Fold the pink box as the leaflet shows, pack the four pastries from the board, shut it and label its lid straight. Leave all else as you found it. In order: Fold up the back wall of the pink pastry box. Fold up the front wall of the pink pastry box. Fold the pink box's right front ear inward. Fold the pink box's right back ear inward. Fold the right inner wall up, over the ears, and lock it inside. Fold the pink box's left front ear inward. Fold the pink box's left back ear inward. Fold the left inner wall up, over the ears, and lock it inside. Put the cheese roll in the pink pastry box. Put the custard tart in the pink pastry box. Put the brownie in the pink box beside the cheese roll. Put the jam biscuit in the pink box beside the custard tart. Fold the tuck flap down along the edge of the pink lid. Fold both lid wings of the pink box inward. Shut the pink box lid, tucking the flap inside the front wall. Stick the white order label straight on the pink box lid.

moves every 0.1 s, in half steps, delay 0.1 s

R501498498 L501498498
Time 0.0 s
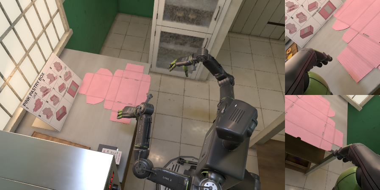C556 R574770488500600499408500540096t515488623i521606624m504606625r487607622l472604602e653771472 L495786410500600501592501460096t515512623i521394624m504394625r487393622l472396602e514764327

R501492498 L501492498
R502480496e500484500 L502480496e501482503
R502464496e500468500 L502464496e500466500
R500450496e500456500 L499452497e501456503
R499446497e499450502 L499448497e500454504
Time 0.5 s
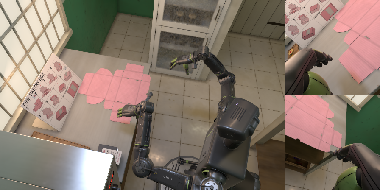C556 R574764488500600499408500540096t515488623i521606624m504606625r487607622l472604602e653765472 L494779410500600501592501460096t515512623i521394624m504394625r487393622l472396602e514758327

R501452498e500456500 L502454496e501456503
R502456496e501460498 L504456497e501458503
R502454496e500460500 L501454498e501456503
R501458498e500462500 L501458498e501460503
R501462498e501466498 L502462496e502464501
